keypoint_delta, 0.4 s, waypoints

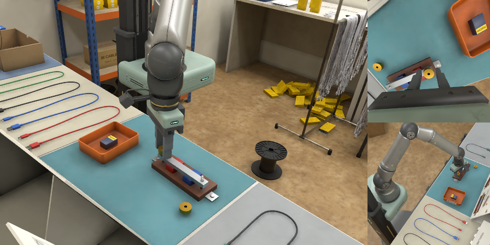R -23 480 661, 0 100 0, -42 0 91, 36. Base. Camera 1337, 3 52 85, 100 -5 0

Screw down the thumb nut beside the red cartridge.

R500501501474500512528500486 B500500500
